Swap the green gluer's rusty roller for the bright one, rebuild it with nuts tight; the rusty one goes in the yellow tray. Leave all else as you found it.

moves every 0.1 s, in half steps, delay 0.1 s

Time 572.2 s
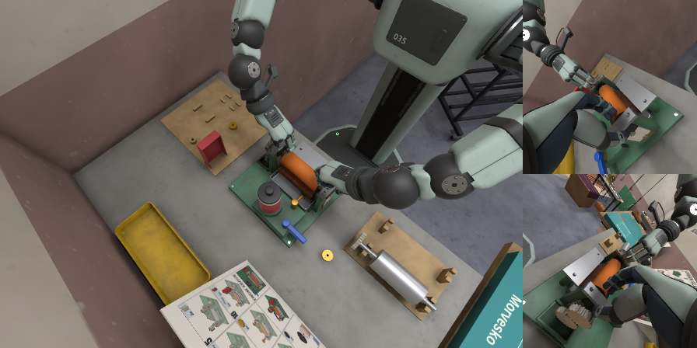C564 R504645341501600500569500428030t513518604i520561605m505561605r491534555e504559415 L532646309501600500569500428030t513482605i520439605m506439605r492466555e602557310

hold
Lt500501500
R503498503
Rt500501501i500498500m500498500 Lt500498500i500501500m500502500
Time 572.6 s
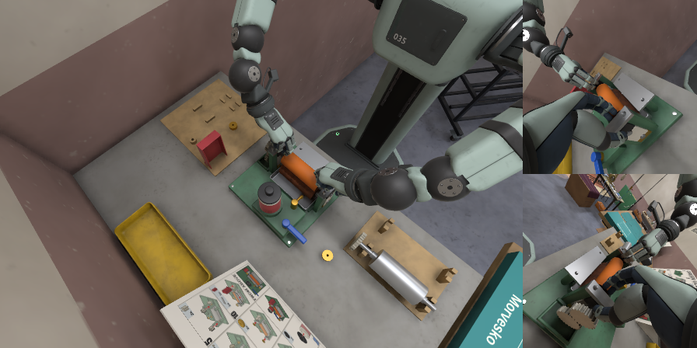C564 R504646341500600500569500428030t513518604i520561605m505561606r491534555e503560415 L532647309500600500569500428030t513482605i520439605m506440605r492466555e601557310

Rt500504501i500494500m500494500 Lt500495500i500504500m500505500
Rt500505500 Lt500495500
Rt500506500i500494500m500494500 L501498501t500495500i500504500m500505500
Rt500506500i500494500m500494500 Lt500495500i500504500m500505500
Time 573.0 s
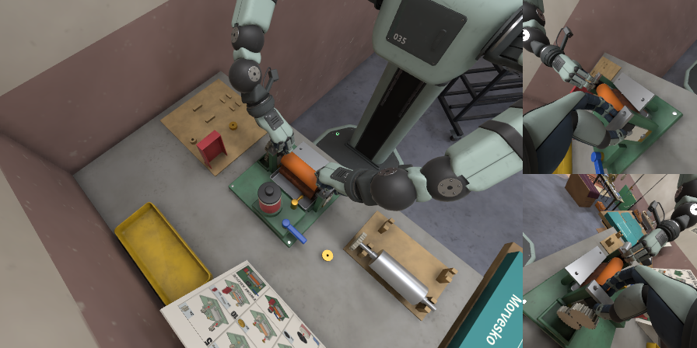C564 R504646341500600500569500428022t513521605i520555606m505556606r491534555e503560415 L532647309500600500569500428022t513478605i520443605m506444605r492466555e601557310

Rt500505500i500494500m500494500 Li500504500m500505500
Rt500502499i500498499m500499499 Lt500501500i500504500m499500500
Rt500507498i499497499m500498498r500500499 Lt500498499i499500500m500502499
Rt501512496i499496498m500496497r500500497 Lt500493498i499501499m500504498
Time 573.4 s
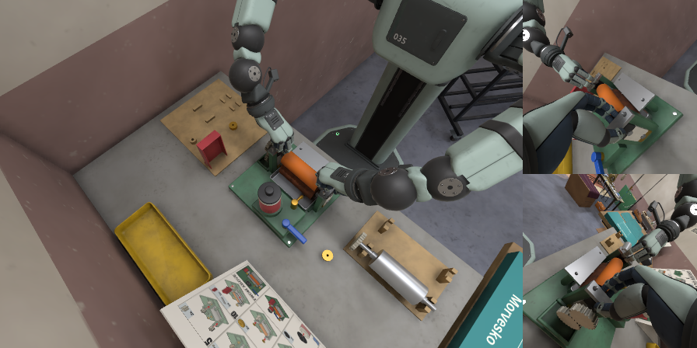C564 R504646341500600500569500428017t513523605i520553606m505553606r491534555e503560415 L532647309500600500569500428018t513477605i520446605m505446606r492466555e601557310

Rt501513496i499494498m500495497 Lt501488497i499503499m500506498r500500498
Ri499493498m500494498 Lt501487497i500505499m499507498
R501492501r500500498 L501492501r500500497
R501482501r500500498 L501482501
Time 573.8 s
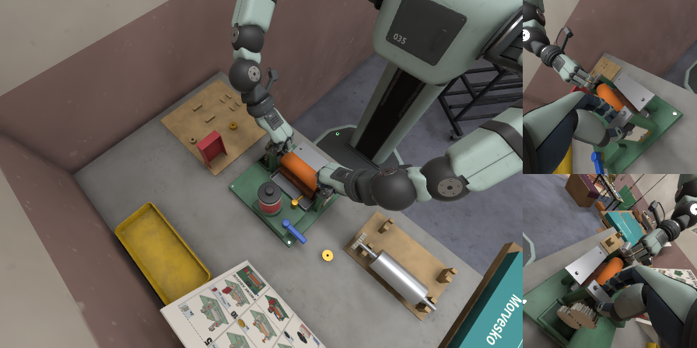C564 R504646341500600500569500428016t513525604i520553605m505553605r491534552e503560415 L532647309501600500569500428016t513475604i520446605m505447606r492466554e601557310

R501466501r500500498 L501468501m500507497r500500498
R502458504r500501498 L506458503r500500498
R498466520 L518466501
R489484539r500501498 L534484496t500489497r500500498e528490493
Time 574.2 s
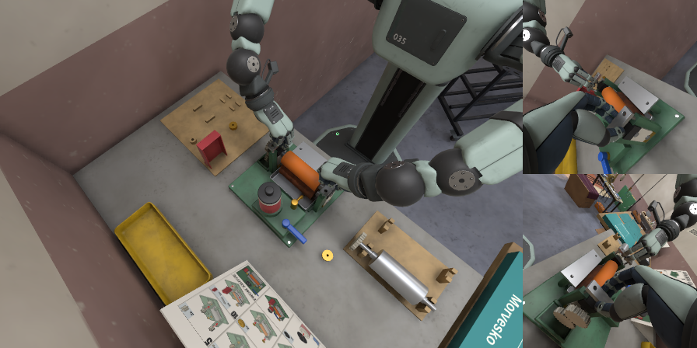C564 R504639342500600500569500428016t513525604i520552606m505553605r491534550e505557417 L533640309500600500569500428015t513475605i520446605m505447606r492466551e604555311

R477516563 L552514491
R469546583 L566542488r500500498
R465568593501500501500r500501498 L568570489
R462580596e470530541 L563588491
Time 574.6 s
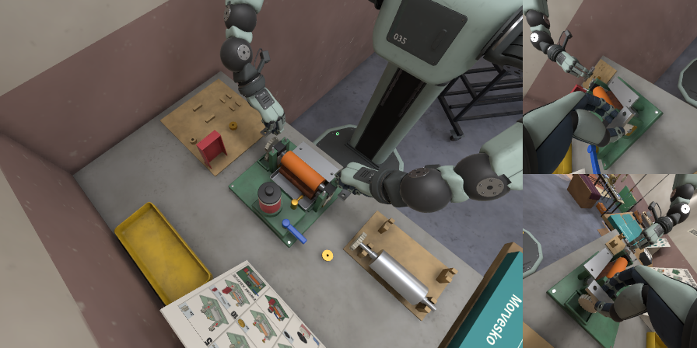C564 R498645356500600500569499428016t513525604i520552606m505553605r491535548e503556425 L544645307500600500569500428015t513475605i520446605m505447606r492466549e610553309

R467586592 L548600493r500499499
R471592585 L535602494
R480582563 L520588496
R486570542 L510570498
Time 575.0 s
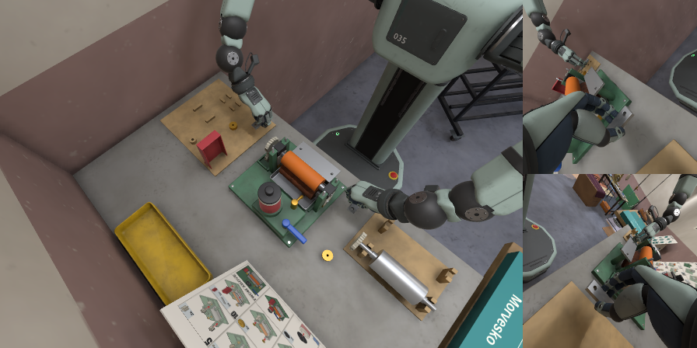C564 R491664374500600500569500427015t513524604i520552606m505553605r491536547e496563433 L554667305501600500569500428015t513475605i520446605m505447606r492465548e609562303

R494552521 L504548501r500499499
R502534507 L503532503
R504518501 L503518503
R503506500 L501508501500500503500
